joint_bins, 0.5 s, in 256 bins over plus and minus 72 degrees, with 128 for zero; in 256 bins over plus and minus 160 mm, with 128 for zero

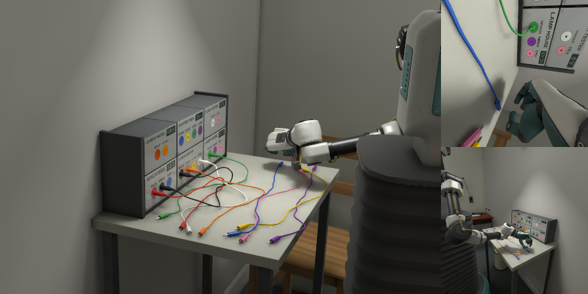R joints -18 39 94 -29 -55 26, 341 -583 42, -12 -79 -60, 99 -17 3, 7, tips 17 31 106, 18 63 108, 7 44 74, -10 40 66, -22 39 59. Torso joints 439. Base. Camera 275 1207 621, 14 -94 -30, -99 -16 2

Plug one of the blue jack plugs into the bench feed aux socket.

131 125 125 126 127 129 20 128 128 128 128 128 128 128 128 128 128 128 128 128 128 128 128 128 128 128
